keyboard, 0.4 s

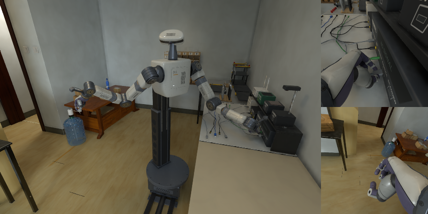R -607 479 1069, -24 94 -23, -69 0 73, 11, tips 17 28 106, 17 66 108, 7 43 74, -10 40 66, -21 39 59. L 761 680 1058, 61 79 -10, -17 0 -99, 3, tips 13 -35 123, 16 -59 125, 7 -45 63, -10 -43 56, -22 -42 51. Base. Camera 719, 0 39 92, 100 1 0

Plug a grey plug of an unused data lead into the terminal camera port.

L> d1 r2 x3 thumb -2 0 0
